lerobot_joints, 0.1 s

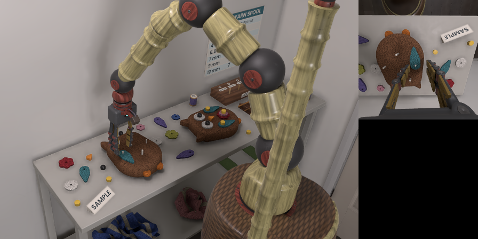R joints -3 25 24 98 0 32 14, 594 27 118, 3 0 -100, 21 98 1, 50. Torso joints 249. Base. Camera -203 863 1085, 45 -67 -59, -80 -59 7
{"j1.pos": -2.6, "j2.pos": 24.8, "j3.pos": 23.5, "j4.pos": 98.2, "j5.pos": 0.3, "j6.pos": 31.6, "j7.pos": 14.3, "grip.pos": 38, "t1.pos": 248.8, "forward.pos": 0.0, "left.pos": 0.0, "turn_left.pos": 0.0}

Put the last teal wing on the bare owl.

{"j1.pos": -5.5, "j2.pos": 23.3, "j3.pos": 23.3, "j4.pos": 98.0, "j5.pos": 0.4, "j6.pos": 28.4, "j7.pos": 23.0, "grip.pos": 38, "t1.pos": 248.8, "forward.pos": 0.1, "left.pos": -0.1, "turn_left.pos": 0.0}
